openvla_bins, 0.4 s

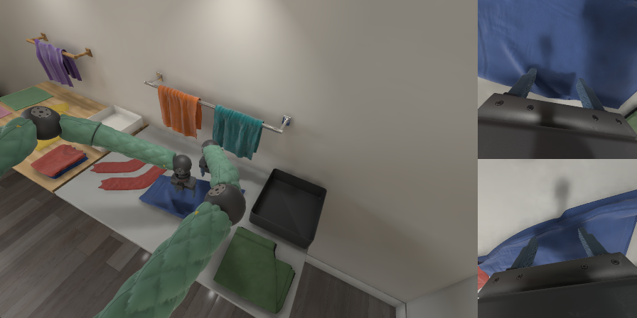R -154 96 1219, -9 70 71, 94 29 -17, 79. L -270 171 1122, -9 71 70, 96 25 -12, 79. Base. Camera 1011, 9 -71 -70

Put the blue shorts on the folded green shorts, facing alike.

112 143 123 128 134 133 176 144 165 107 127 141 140 176 128 128 128
